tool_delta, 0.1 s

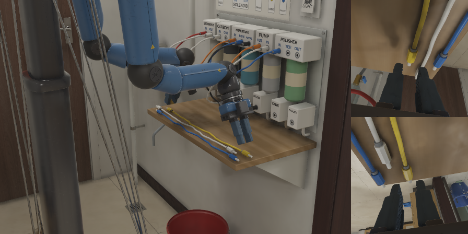R 210 537 1262, 26 87 -43, 86 -1 50, 22. L -27 537 1681, -24 86 44, -87 0 -49, 22. Base. Camera 590, -1 34 94, 100 2 0

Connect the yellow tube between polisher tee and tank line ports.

R501500502 L501500502 B500500500
